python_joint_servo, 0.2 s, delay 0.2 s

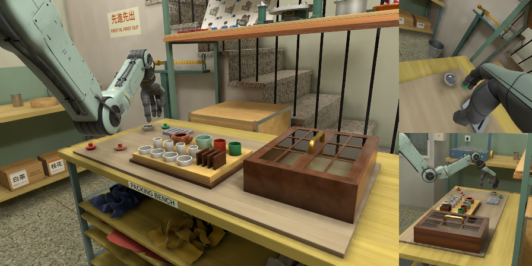R joints -19 31 87 0 -82 -1, 717 242 99, -1 -1 -100, 94 34 -1, 74, tips 19 9 149, 31 103 150, 8 103 150, -13 49 80. Torso joints 615. Base. Camera -151 -499 351, 82 49 -29, 50 -87 -5
arm.servo_j([-0.334, 0.544, 1.524, 0.001, -1.437, -0.010])
arm.gripper.move(0.074)
arm.move_thumb(0.019, 0.009, 0.149)
arm.move_index(0.031, 0.103, 0.150)
arm.move_middle(0.008, 0.103, 0.150)
arm.move_ring(-0.013, 0.049, 0.080)
torso.move(0.615)
base.move(0.000, 0.000, 0.000)

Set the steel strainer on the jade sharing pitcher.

arm.servo_j([-0.401, 0.686, 1.199, 0.021, -1.235, -0.034])
arm.gripper.move(0.075)
arm.move_thumb(0.020, 0.009, 0.149)
arm.move_middle(0.009, 0.103, 0.150)
arm.move_ring(-0.013, 0.048, 0.080)
